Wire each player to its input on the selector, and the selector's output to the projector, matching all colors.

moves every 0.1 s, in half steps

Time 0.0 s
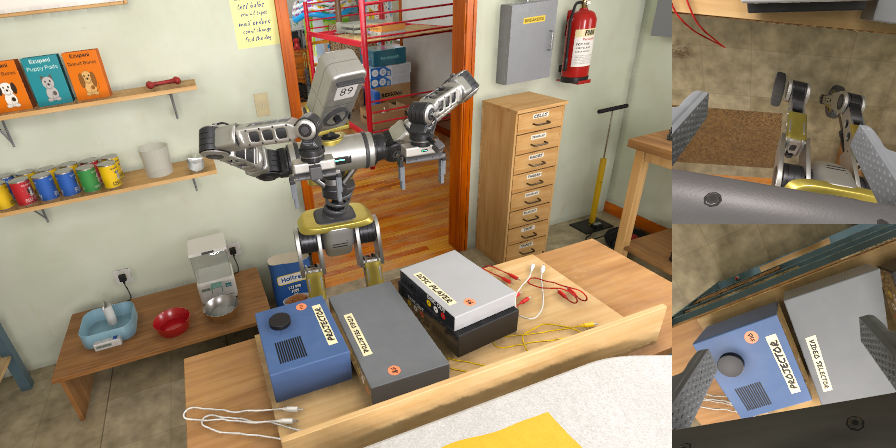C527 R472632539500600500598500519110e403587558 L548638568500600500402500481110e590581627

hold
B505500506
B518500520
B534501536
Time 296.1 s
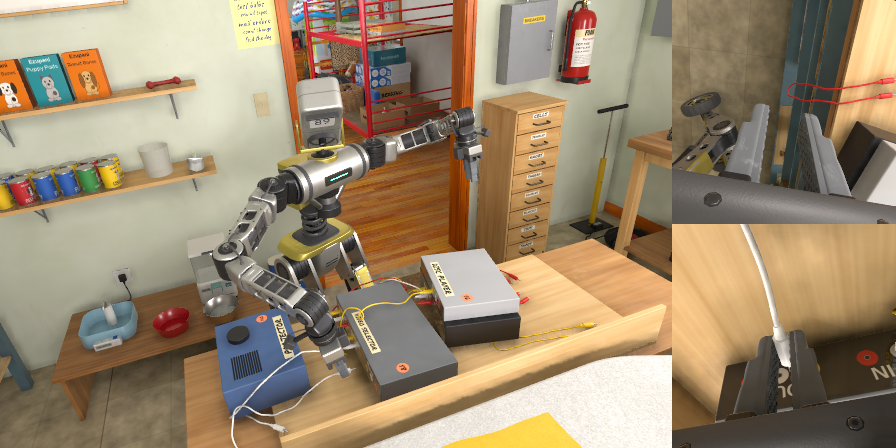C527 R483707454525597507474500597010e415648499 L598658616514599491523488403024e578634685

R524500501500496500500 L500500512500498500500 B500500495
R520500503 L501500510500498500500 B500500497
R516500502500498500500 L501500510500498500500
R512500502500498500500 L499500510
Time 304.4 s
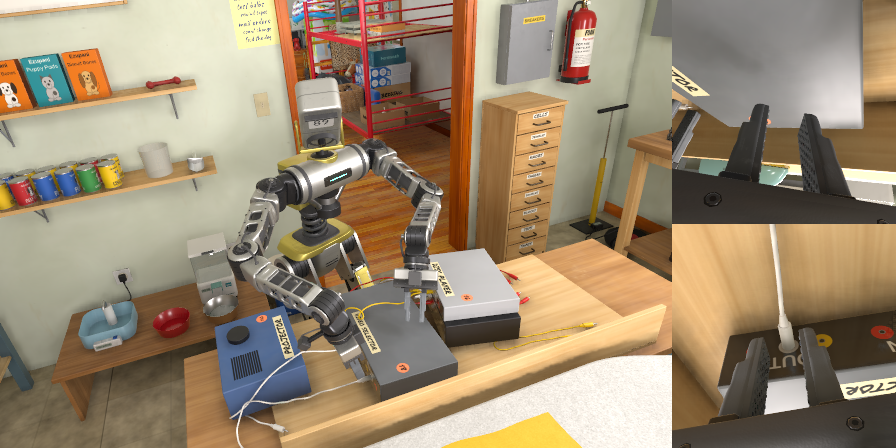C527 R489702451522597508461501592024e425648497 L530692481485578439597500476024e555656583

R444414493488440513500 L553456605517522492500
R436418492484428512500 L554460616517524492500
R433440488482424512500 L555464622517524490500
R433468486481424510500 L557468622519526490500
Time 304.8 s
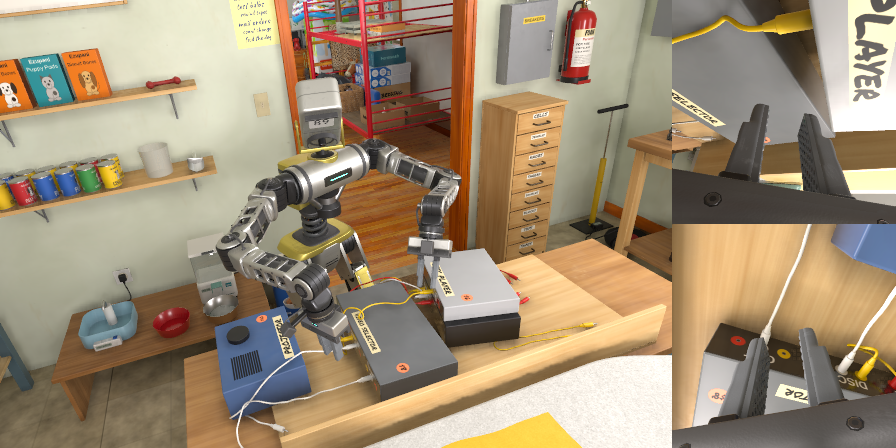C527 R476687449510599504421506560024e420641497 L541683505481585451592497460024e572652597

R435488486479422505500 L559472622520526488500
R435498488479422503500 L559474622518526488500
R437502486480422499500 L561476627518526488500
R441502487480420496500 L561478625518526486500
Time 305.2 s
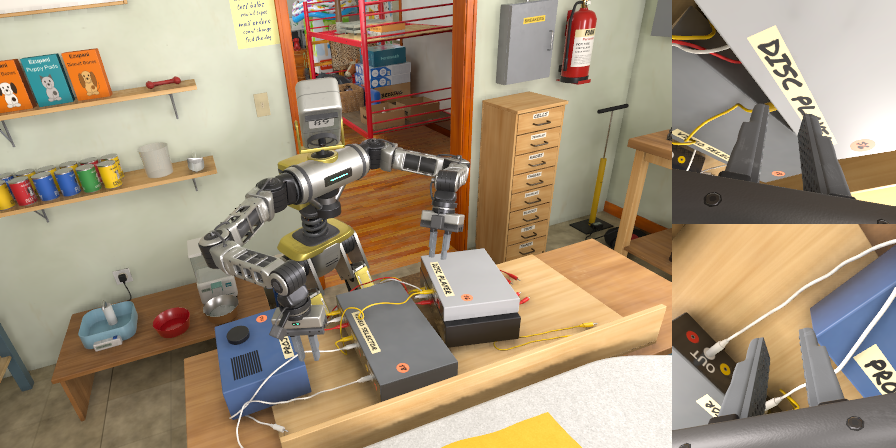C527 R463686446510599494401510506024e408640500 L554678531482592465582495444024e584647614

R441500489479420493500 L561478625516526484500
R441500489479420489500 L561478625514528484500
R441504489483420488500 L563478625514528484500
R443508491486420486500 L563478623514526484500
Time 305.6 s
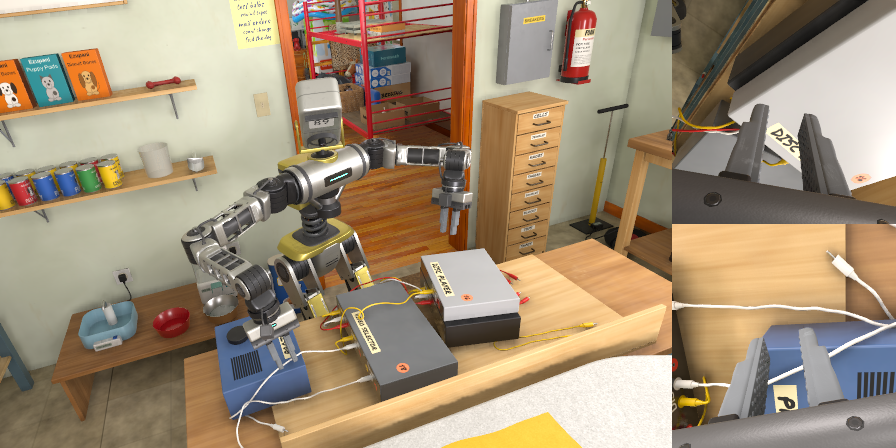C527 R450687444523597490415514449024e395639506 L567673557488597478569492428024e590643633

R445516491486422484500 L563478623514526484500
R448520494488426482500 L563476623512528483500
R458518497492440485500 L563474623510528481500
R472512498495458489500 L565474621510526481500
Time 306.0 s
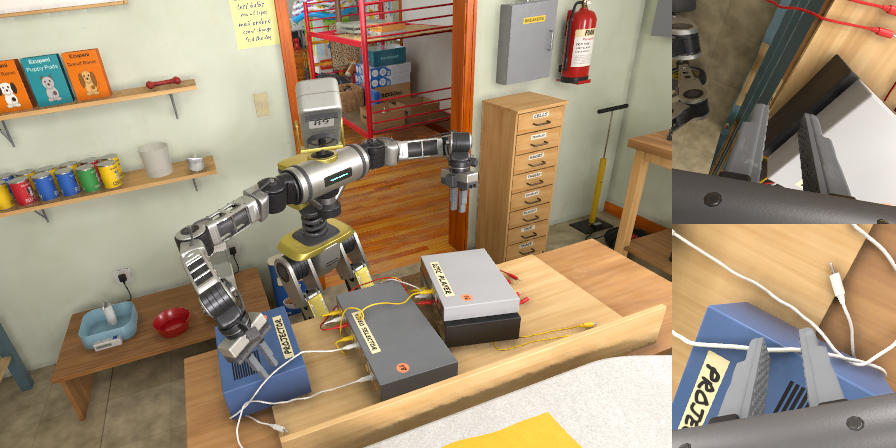C527 R440690443537593497450517415024e389639510 L580667583497599486553490416024e590639654

R486506498499478496500 L565474621508526481500
R496502500500492500500 L564472619508528481500
L562472619506526481500
L558472612506524481500
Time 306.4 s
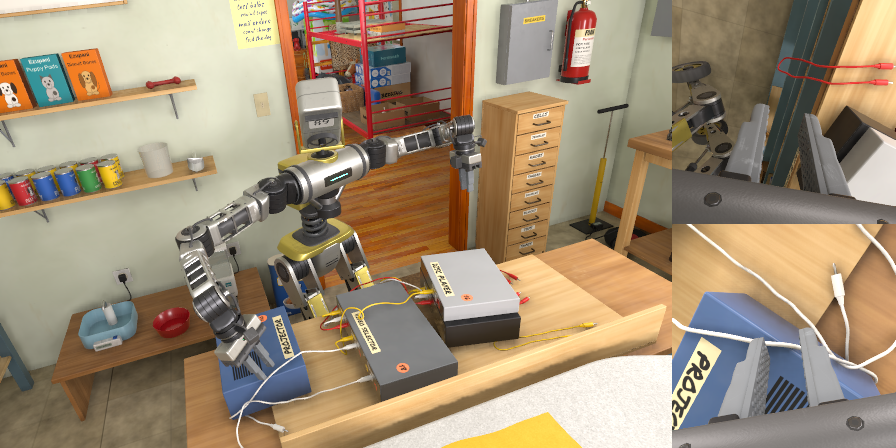C527 R439691443538592500456518412024e390640509 L593662608509599490534488407024e584636676

L547478589504520484500
L533484561503514490500
L518492531503508494500
hold
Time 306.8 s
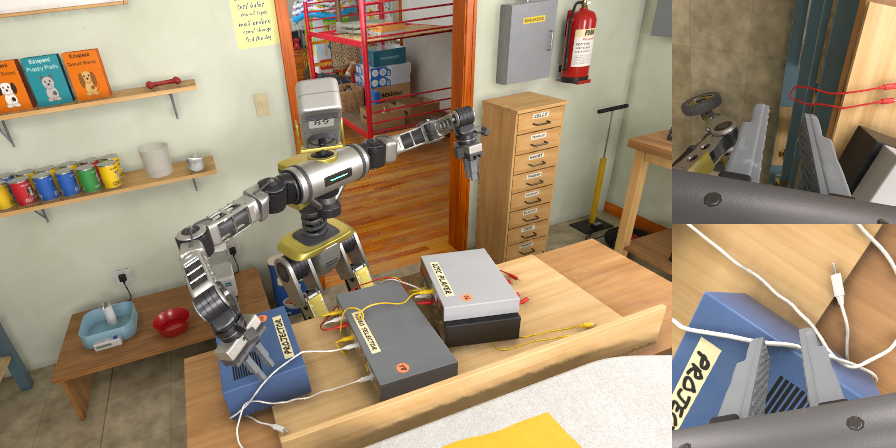C527 R439691443538593499456517412024e390640509 L599659619514599491525488404024e577634687

hold
hold
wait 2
R500500502
hold
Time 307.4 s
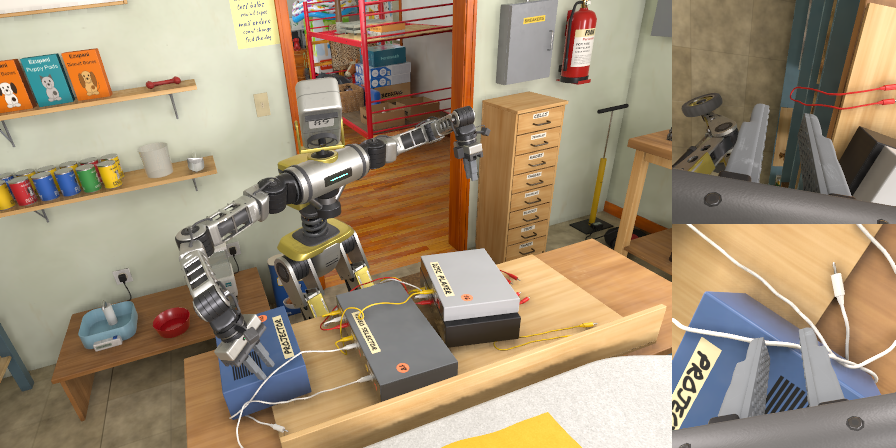C527 R439691443538593499456517412024e390640510 L599659619515599492525488404024e577634687

R500500502
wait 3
R496500501 B500500501
R494500501 L500500504 B500500504
R492500501 L499500508500498500500 B500500507
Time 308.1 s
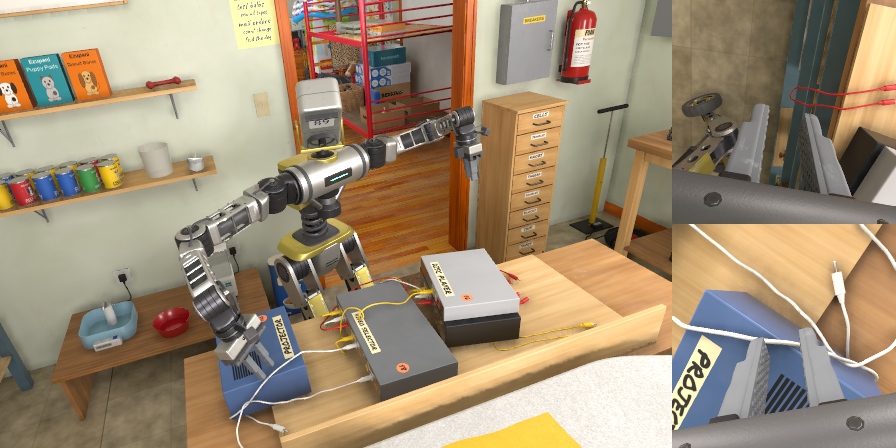C527 R439691443538593500456517412024e390640510 L599659619515599492525488404024e576634688

R490500501500502500500 L501500510 B500500509
R486500502500504500500 L501500510500498500500 B500500511
R479500503500504500500 L499500510500498500500 B500500513
R475500504500504500500 L498500510500496500500 B500500516
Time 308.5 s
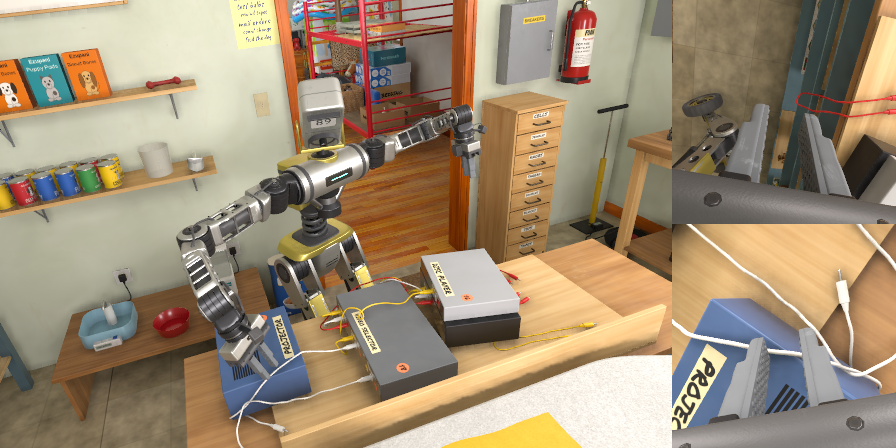C527 R441691443538593500457517411024e391639509 L599659625515599492529488405024e573634693

R471500505500504500500 L498500510 B500500518
R464500506500506500500 L500500510 B500500520
R460500507500506500500 L499500508 B500500521
R456500507500508500500 L499500506500498500500 B500500522
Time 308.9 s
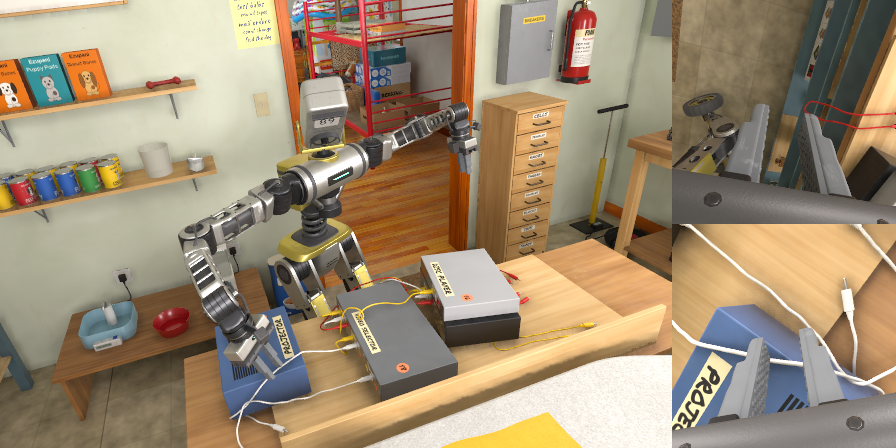C527 R444691442538593501459517410024e393637507 L598659635516599493536488408024e566634701

R452500506500508500500 L499500506 B500500523
R449500506500508500500 B500500523
R448500509500508500500 L499500504 B500500524
R446500508500510500500 B500500524
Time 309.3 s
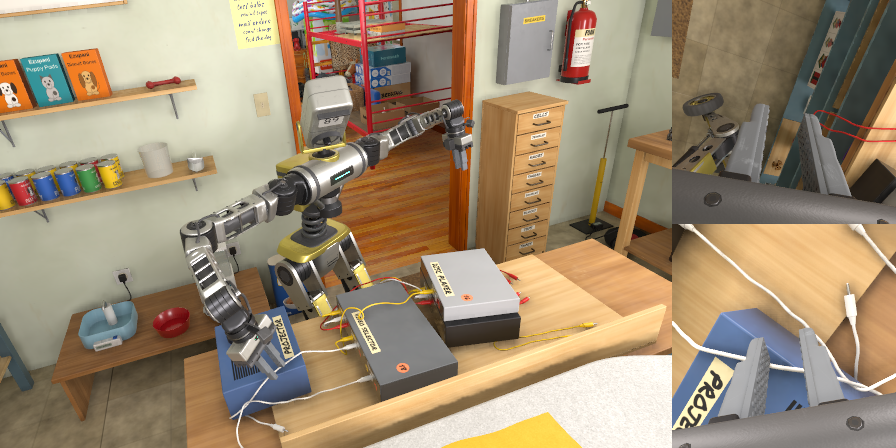C527 R446691442538592501460517410024e394635507 L596659644516599495543488410024e560634708

R444500506500510500500 B500500523
R443500507500508500500 B500500522
R445500507500508500500e471496524 L501500498 B500500522
R448500509500508500500e475494523 L501500496 B500500521
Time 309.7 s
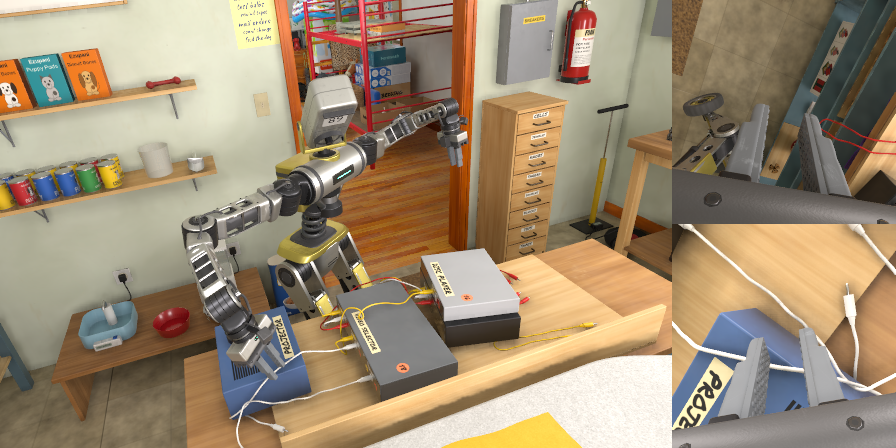C527 R445691442538593501460517410024e396632508 L594659654516599496550488414024e553633714

R450500507500508500500e477490521 L501500496 B500500519
R450500506502508501500e479490522 L502500494 B500500517
R455500505500508500500 L503500493500502500500 B500500515
R458500506500508500500 L503500493 B500500513
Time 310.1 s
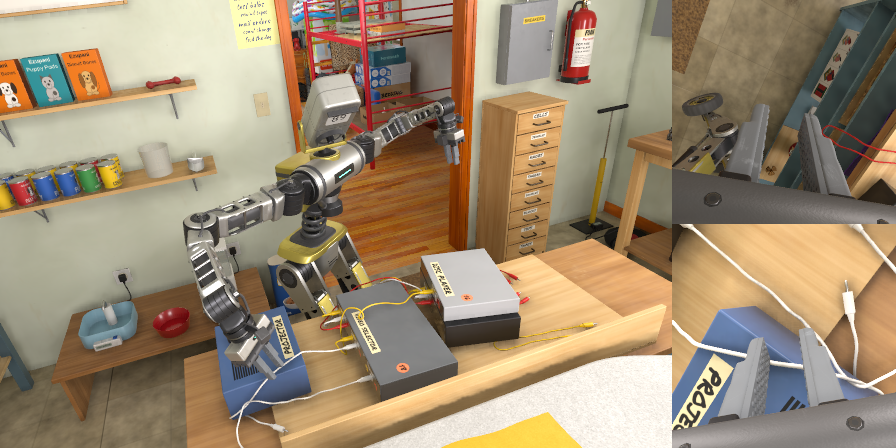C527 R444691442538592501459517410024e397630508 L592659660517599497553488416024e549633718

R463500506500506500500 L503500493 B500500511
R470500504500504500500 L501500492500502500500 B500500508
R474500504500504500500 L502500490 B500500506
R479500503500504500500 L503500488500502500500
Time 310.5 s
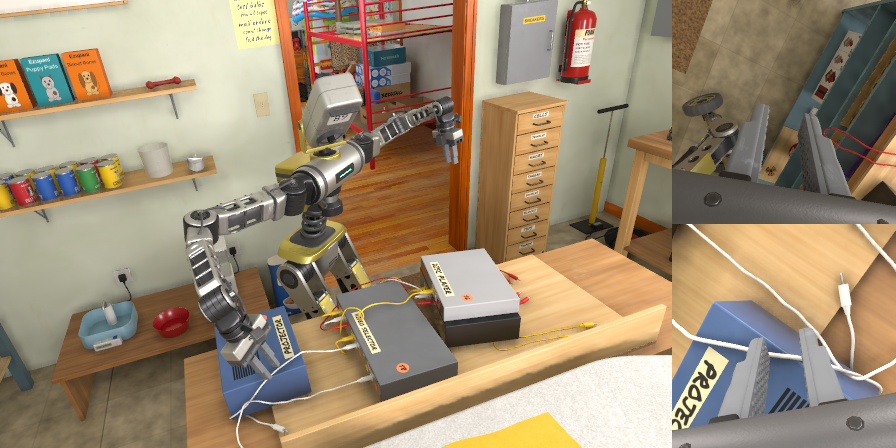C527 R442691443538592500458517411024e396629510 L591659661516599497555488417024e548634719

R483500503 L504500491500502500500
R488500501500502500500 L504500491
R491500500 L503500493500502500500
R493500501
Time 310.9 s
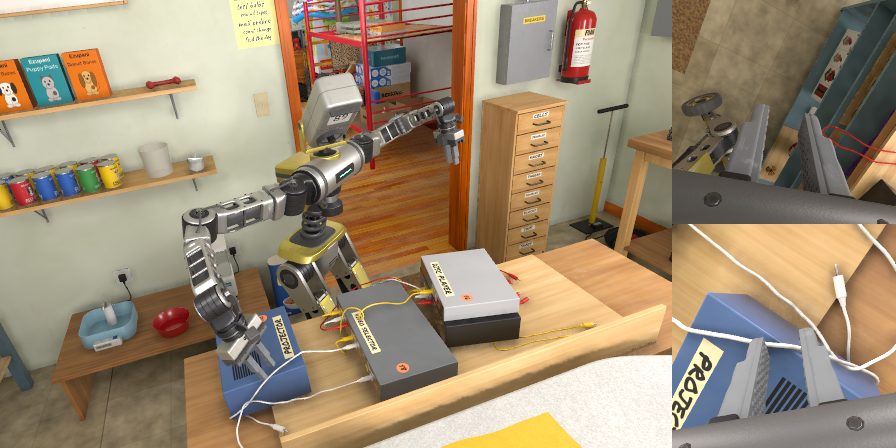C527 R439691443538592499457517412024e395628511 L592659659516599497554488416024e550634718

R497500501
hold
hold
R501506483499500511500
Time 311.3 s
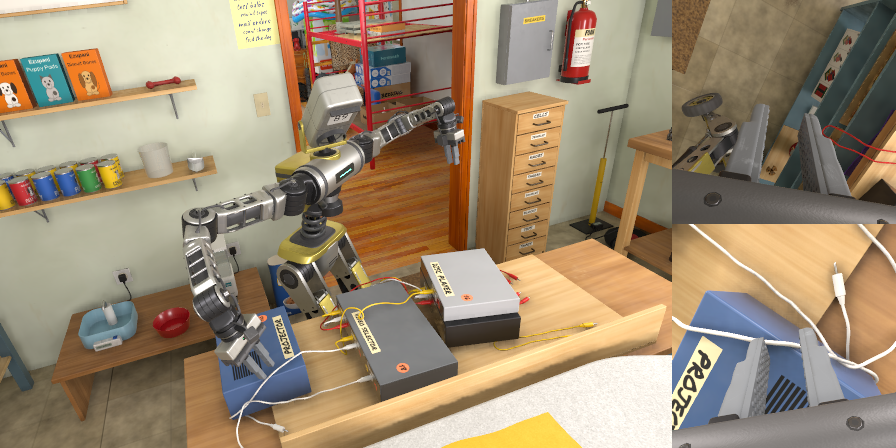C527 R439691443538593499456517412024e395628511 L592659659516599497553488416024e550634718

R503514464501498522500
R508528440501496536500
R509540429500496542500
R507550446500496533500
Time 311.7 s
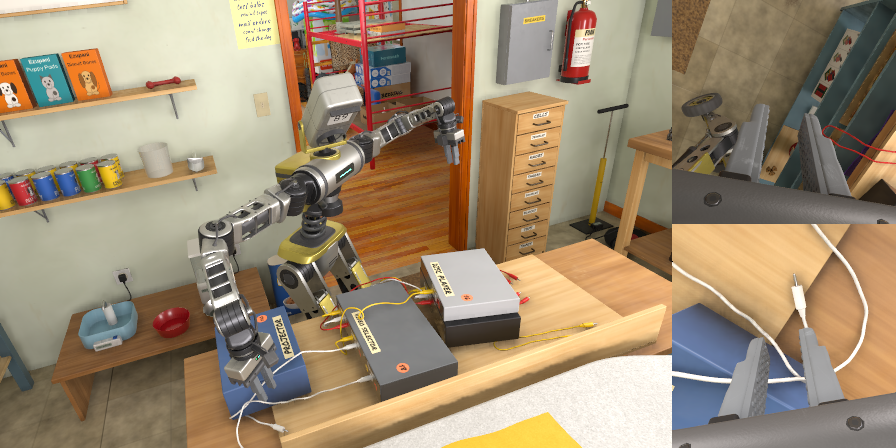C527 R441697431513599501456507410024e408633500 L592659659516599497553488416024e550634718

R505550471500498520500
R499532488
R500512496
hold
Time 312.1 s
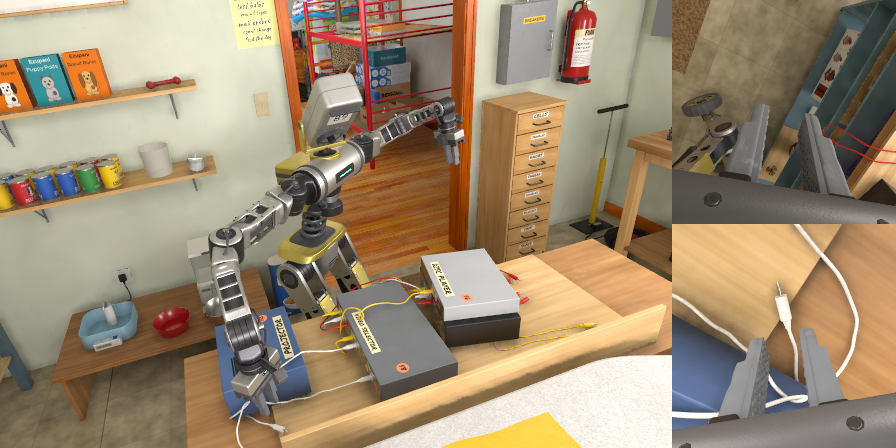C527 R441703428508600501456504410024e415636496 L592659659516599497553488416024e550634718

hold
R503526499
R505554498
R508572497
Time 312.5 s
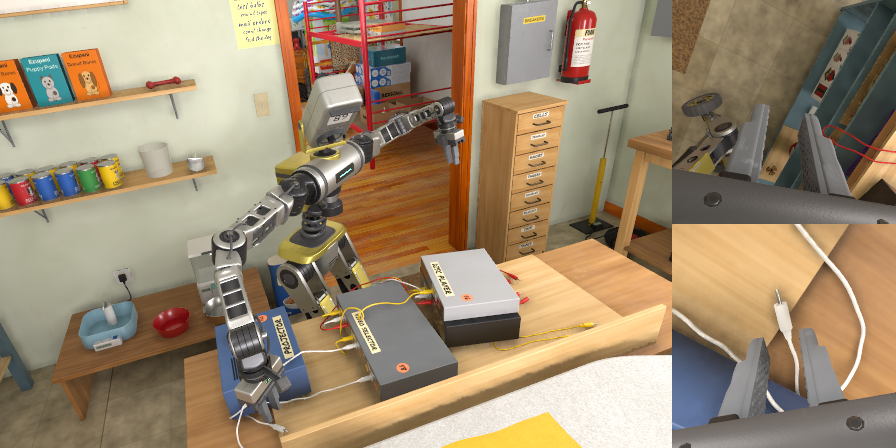C527 R442710428508600501456504410024e416638495 L592659659516599497553488416024e550634718

R507572499
R506556501498498499500
R502536501
R500516500 L500500500
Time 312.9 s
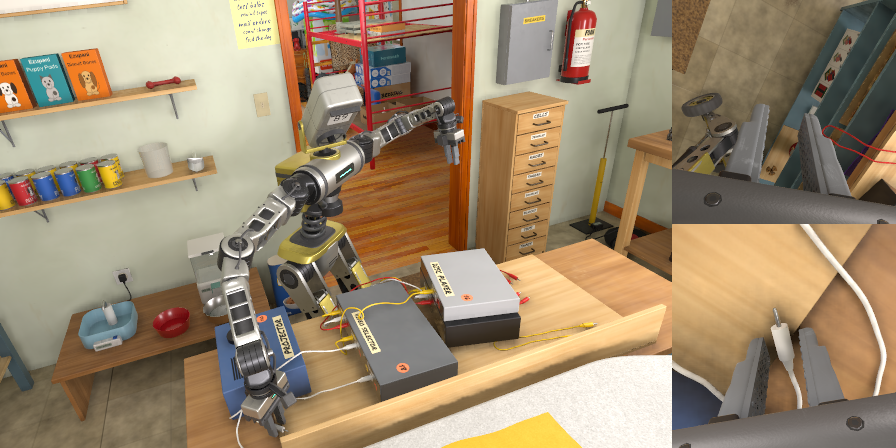C527 R442721428508600500457504410024e420642494 L592659659516599497553488416024e550634718

hold
hold
R501500498500500500476
hold
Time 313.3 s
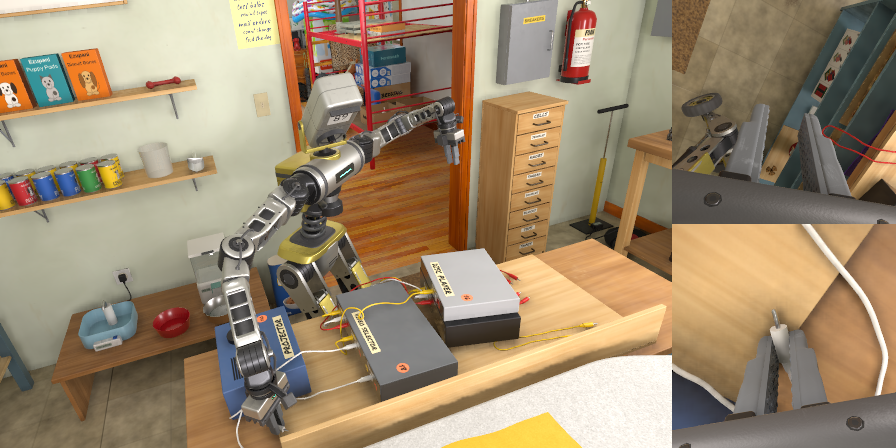C527 R442721428508600500457504410010e420642493 L592659659516599497553488416024e550634718

hold
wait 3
R508498497
R514498493
R519496493
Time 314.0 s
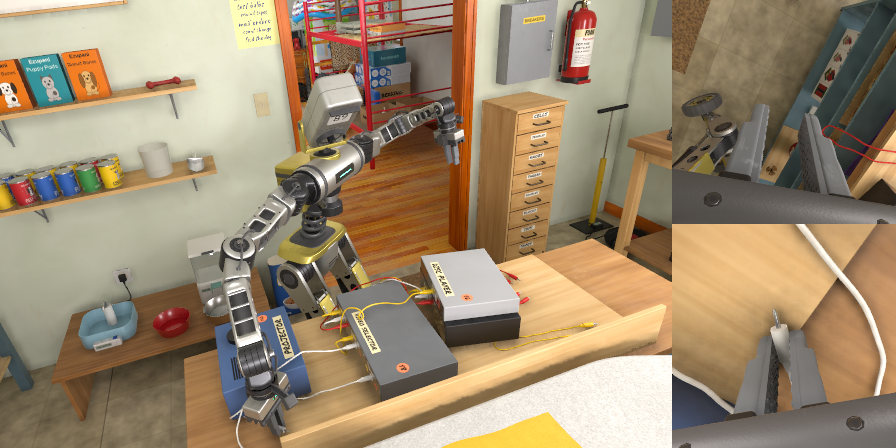C527 R443721427508600500457503410010e422642493 L592659659516599497553488416024e550634718

R519496491500500500500
R511498494
hold
hold
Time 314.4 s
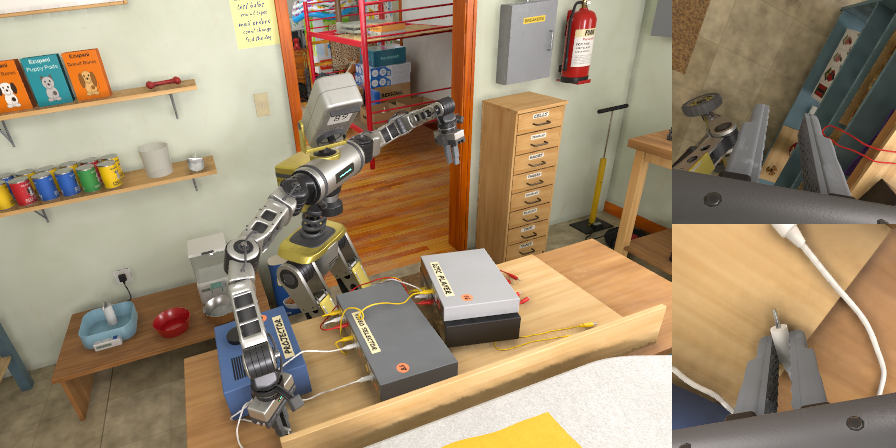C527 R446721426508600500457503410010e424643492 L592659659516599497553488416024e550634718

R507498499
R516496499
R521496499
R519498498
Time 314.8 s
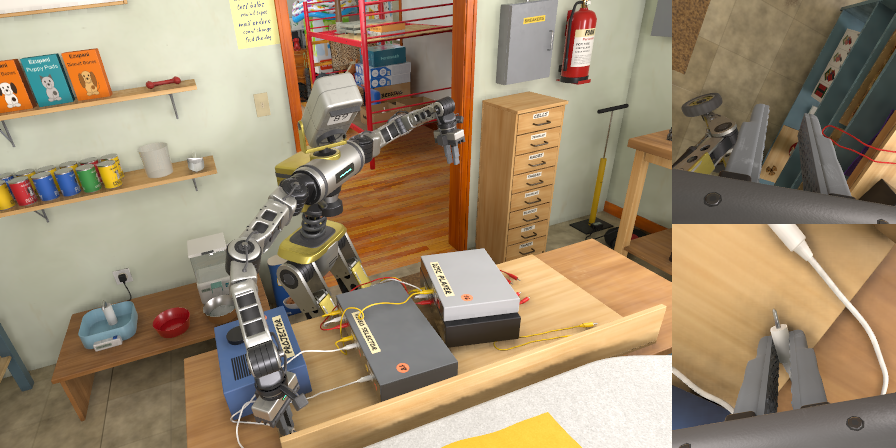C527 R449720426507600500457503410010e425644492 L592659659516599497553488416024e550634718

R514500498
hold
hold
hold
hold
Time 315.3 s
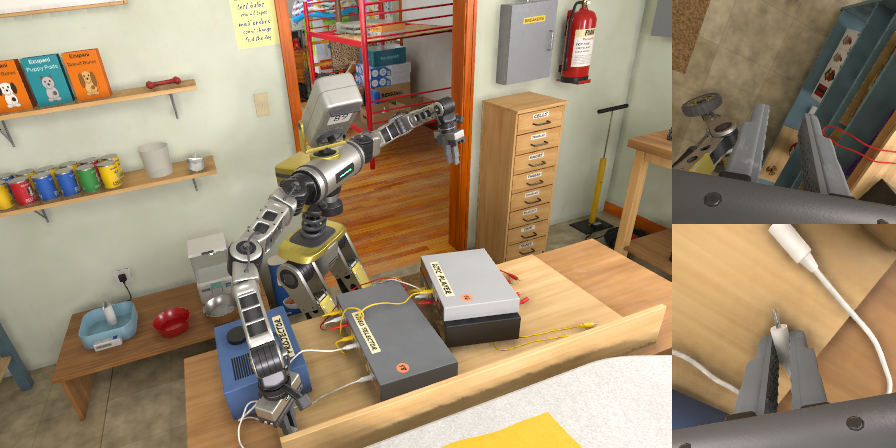C527 R450720426508600500457503410010e426644492 L592659659516599497553488416024e550634718

R508500502
R517498501
R522496501
R521498503
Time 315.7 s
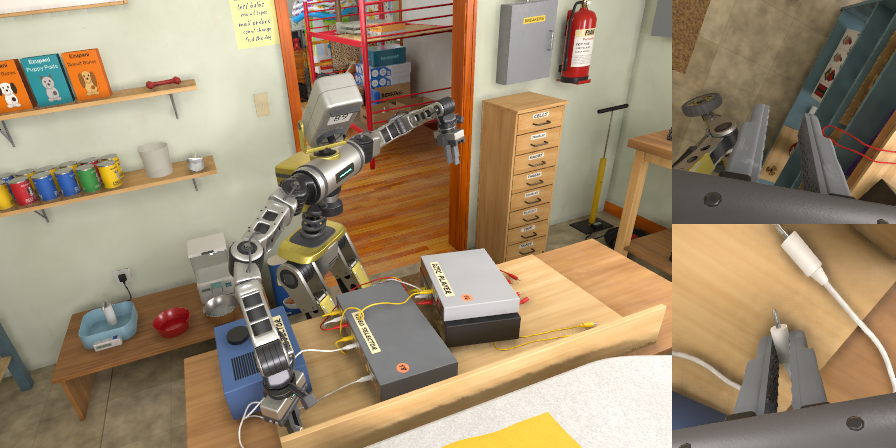C527 R453719426508600500457503410010e427644491 L592659659516599497553488416024e550634718

hold
R504500500
hold
hold
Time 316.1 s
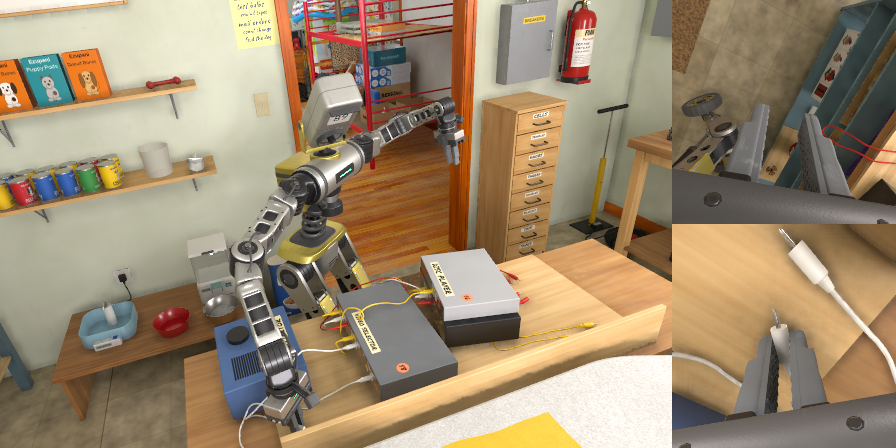C527 R455719426508600500457503410010e427644491 L592659659516599497553488416024e550634718

R514484504
R524468509
R530456512
R527450513500498500500
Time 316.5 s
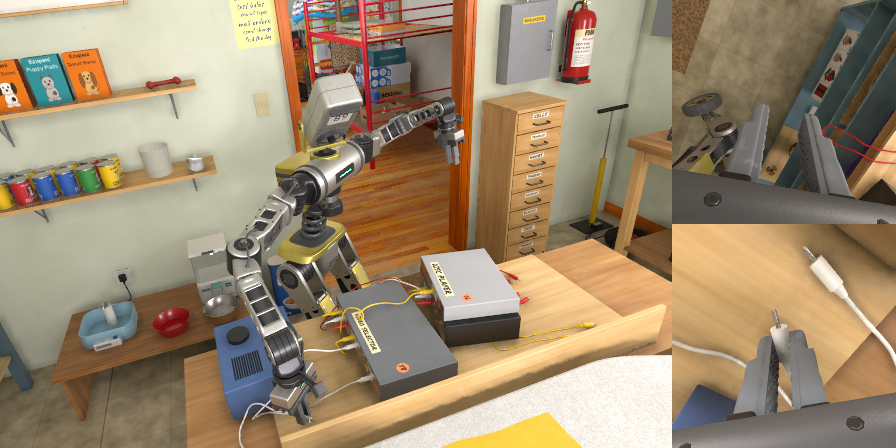C527 R460712428508600500457503410010e426642492 L592659659516599497553488416024e550634718

R520436514500492500500
R512420517500488500500
R505408518501486498500
R502406519503486499500
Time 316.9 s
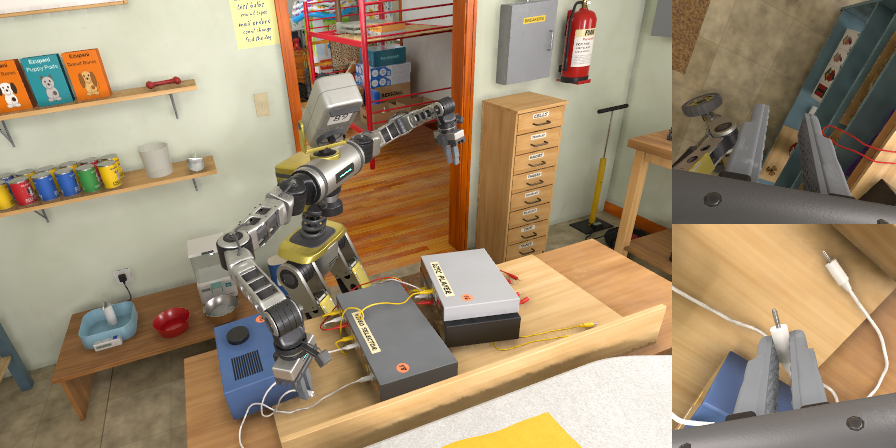C527 R462695431508600500465503406010e421638493 L592659659516599497553488416024e550634718

R502406519502486501500
R502406519500484500500
R502406519500484500500
R500408518500486500500
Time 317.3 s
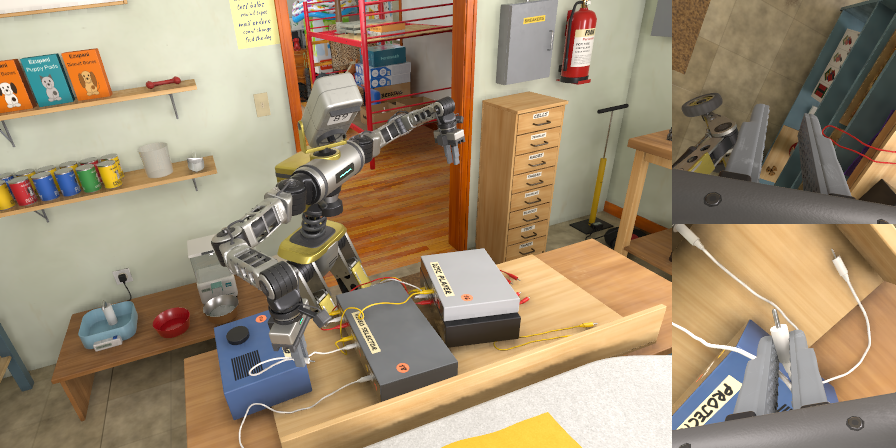C527 R462675435508600501476503403010e419635494 L592659659516599497553488416024e550634718

R501420516502488501500
R503438512502490501500
R502466505
R501490503500498500500
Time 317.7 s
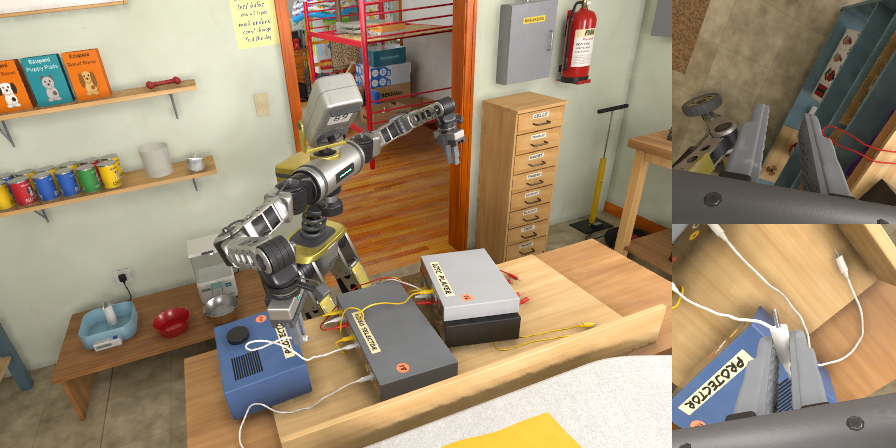C527 R462664437507600502481504402010e421634493 L592659659516599497553488416024e550634718

R500500500
hold
R500500500
R500500504 L499500497
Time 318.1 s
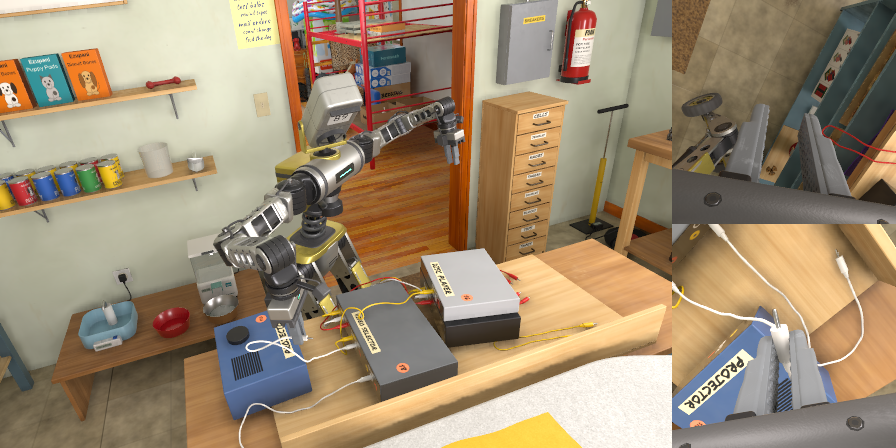C527 R462664438508600502482504402010e421634493 L592659659516599497553488416024e550634718

R496504522498500499500 L497504479498496504500
R492506545499498497500 L492508452497492507500
R488508567500498496500 L486514421494488513500
R488510583501498494500e424496544 L481516394491484515500
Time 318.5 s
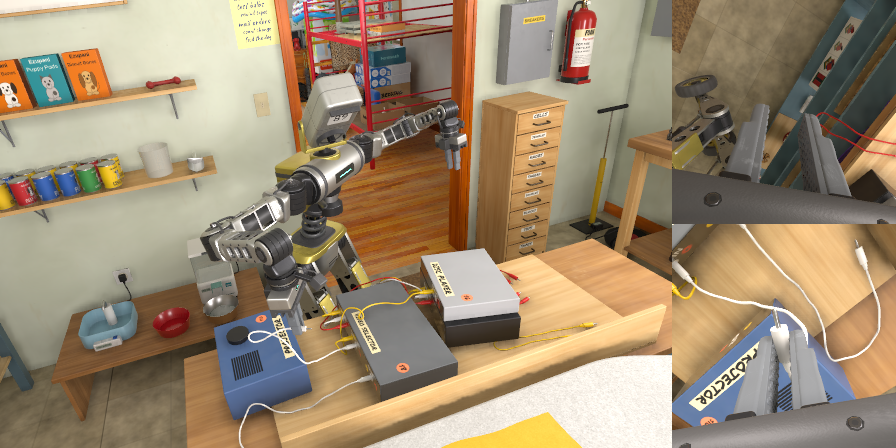C527 R461665448509600501483503402010e412633497 L590661647510599494560489421024e556635712

R486512591501498494500e424500550 L480520378490480517500
R486512591501498494500e432504552 L480520374487480518500
R489512590501498494500e441502552 L478518373487480518500
R493512590501496494500e447498552 L478520373487480518500
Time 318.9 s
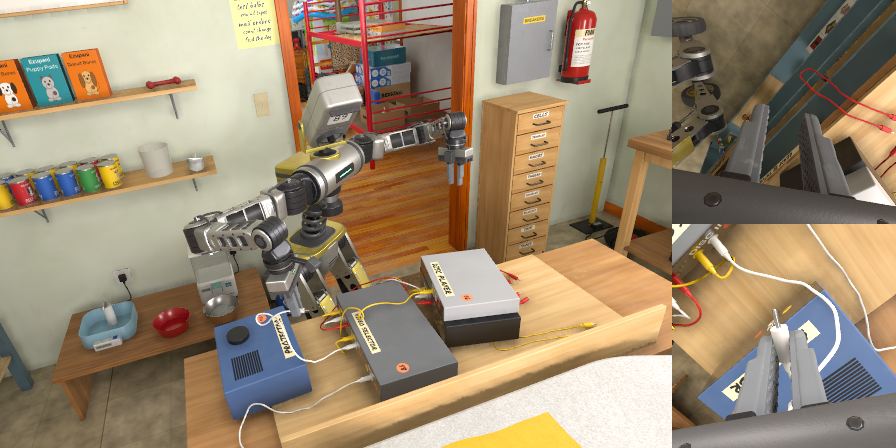C527 R458668468514599500484503401010e397634508 L585665620498599487572492431024e570639694

R508514592499496493500e456498548 L480518372486480516500
R524516595500496491500e466502539 L480518374484480515500
R547520597499494488500e480510524 L480518374482480514500
R566524599500494487500 L482520373482480514500
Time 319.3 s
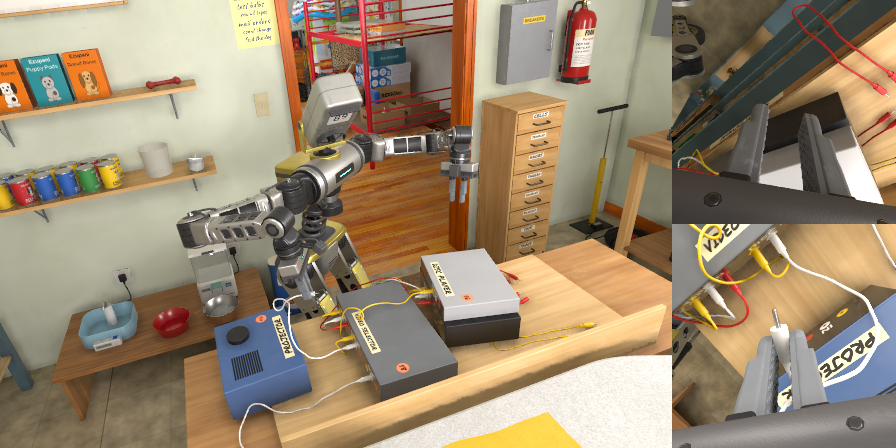C527 R463671485519598500488502401010e390634517 L581668596491597477581494442024e578642675

R578526598498494486500 L483518371482480514500
R582526594498494486500 L483518371482480514500
R584526575499494484500 L483518371481480513500
R586526553500494485500 L485518372480480510540
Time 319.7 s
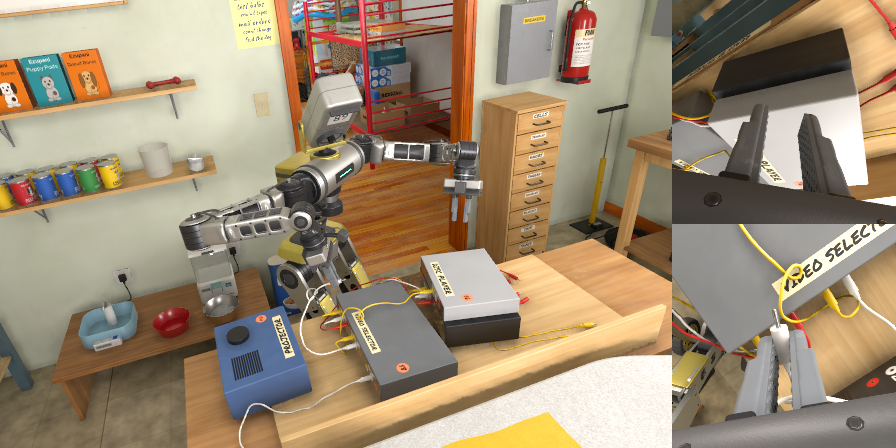C527 R482677506530595499492502400010e393634513 L577673565484591462590497456024e579647656

R586526529499492484500 L485516372480480510540
R583524510499492484500 L486516370480482510540
R582524499499494484500 L486516370478482510531
R583522492499494484500 L487516372479480508500
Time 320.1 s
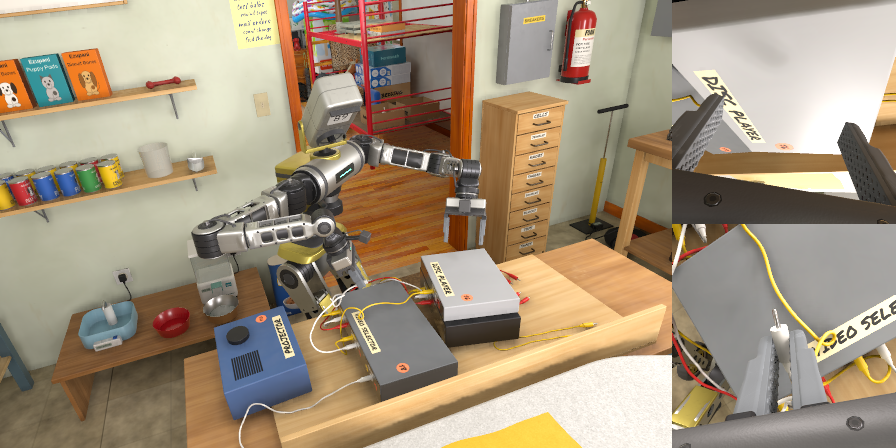C527 R500683508541591500498502400010e404634503 L573676538483583447595499469088e576650637

R581522492497494483500 L488516375480480506500
R581524492497494483500 L490518385480482506500
R581524492500494482500 L494532418485488504500
R581522492500494482500 L500546453491492500500
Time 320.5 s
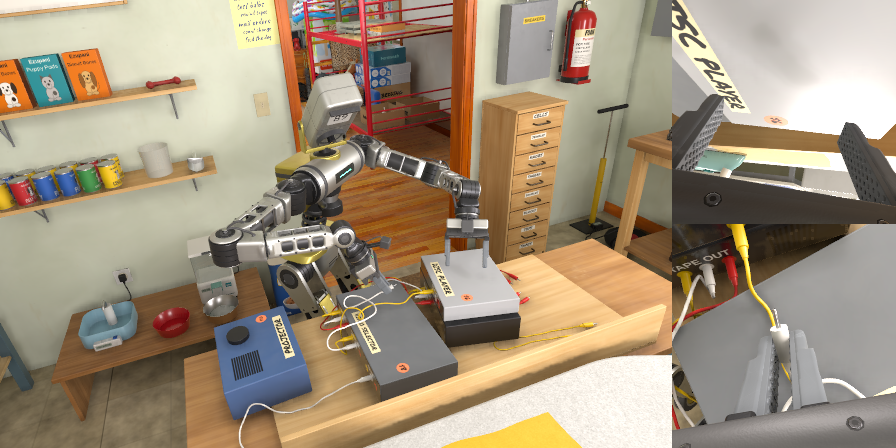C527 R517688506551586502503501400010e416636495 L570682517486576437598501479088e569653622

R581522492499494484500 L504546482
R579522492499494484500 L502540496
R570520493500494487500e551508482 L504532502
R555516495501496489500 L504526502
